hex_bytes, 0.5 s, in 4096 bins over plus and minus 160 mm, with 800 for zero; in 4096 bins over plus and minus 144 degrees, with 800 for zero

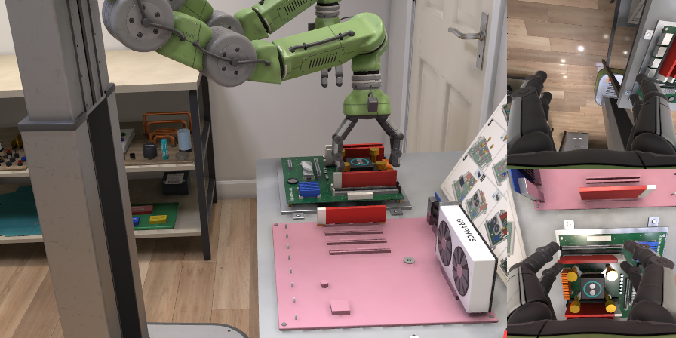R 214 501 1144, 0 97 -24, -100 0 0, 95, tips 18 -56 146, 18 56 147, -18 56 147, -18 -56 147. L 174 420 1534, 0 100 0, 6 0 -100, 126, tips 18 74 147, 18 -74 147, -18 -74 147, -18 74 147. Base. Camera 588, -2 41 91, 100 4 0

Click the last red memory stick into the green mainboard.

98487F7857FE7D67FF0008007177FF8008FC7EF8009087E98007037EF805800802800800800000800800800800800800800800800800800800800800800
